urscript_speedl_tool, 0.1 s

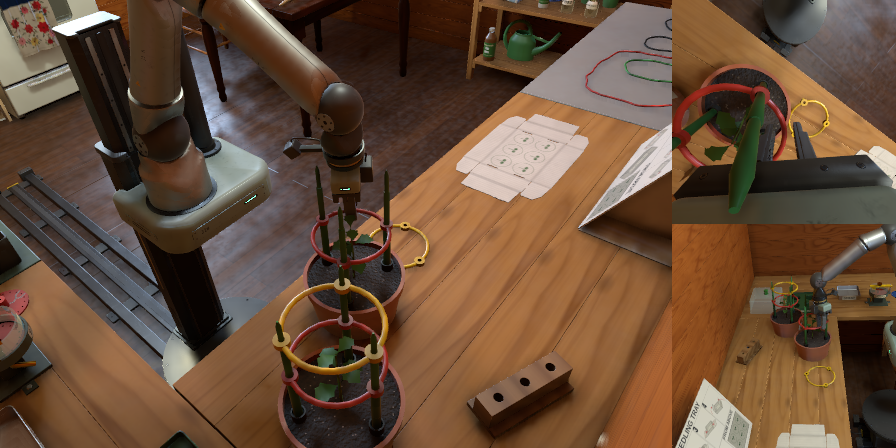R -14 608 733, 4 99 14, 4 -14 99, 26. Base. Camera 815, -5 66 75, 100 7 0

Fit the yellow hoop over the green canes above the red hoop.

speedl(in_tool([-0.001, 0.005, -0.034, 0.00, 0.00, 0.00]), a=5)
rq_move(196)
set_base([0.000, 0.000, 0.00])
